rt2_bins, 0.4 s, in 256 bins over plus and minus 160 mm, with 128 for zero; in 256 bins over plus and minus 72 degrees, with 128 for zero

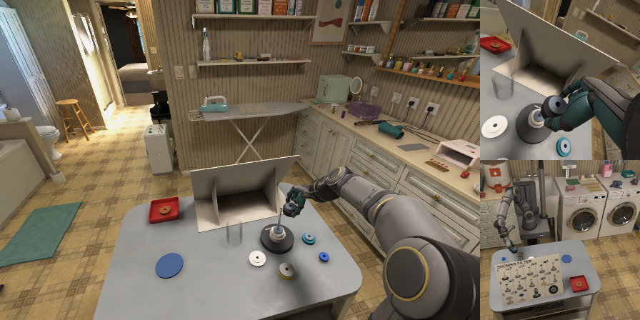R 497 -135 1045, 1 34 -94, 100 -5 0, 27, tips 13 12 104, 13 66 105, 5 37 56. Base. Camera 27 139 1537, 84 -19 -51, -22 -98 0

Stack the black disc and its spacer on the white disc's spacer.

0 143 137 127 128 128 129 218 128 128 128 128 128 128 128 128 128 128 128 128
